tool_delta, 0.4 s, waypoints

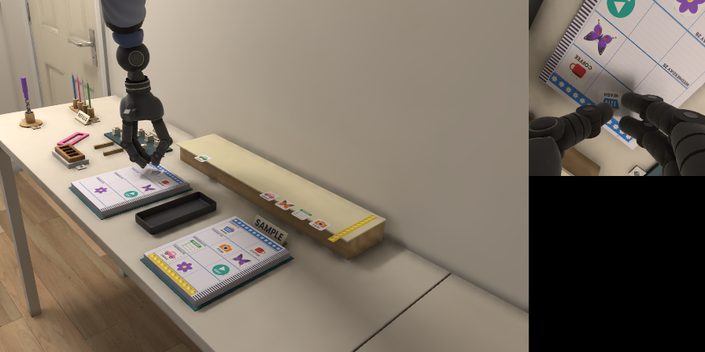R -271 525 1131, 10 99 -2, -97 10 23, 7, tips 0 -15 176, 15 14 178, -15 14 178. Camera 530, 2 44 90, 100 -5 0

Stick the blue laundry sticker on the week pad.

R501479509473500505501t500500501i500500500m500500501
